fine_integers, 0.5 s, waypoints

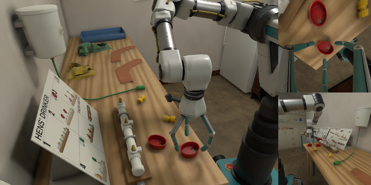R 402 149 49, 0 0 -100, -91 -41 0, 83, tips 0 -48 200, 41 24 200, -41 24 200. Base. Camera 573 650 587, -1 -85 -53, -100 5 -6
40160,14940,4885,26374,-17031,-38,8349,0,-4837,19975,4148,2421,19974,-4149,2421,19974,0,0,0

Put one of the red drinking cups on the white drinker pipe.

40143,15059,1426,26858,-16254,-66,8406,0,-4858,19976,4175,2446,19976,-4175,2448,19976,-3,-13,1
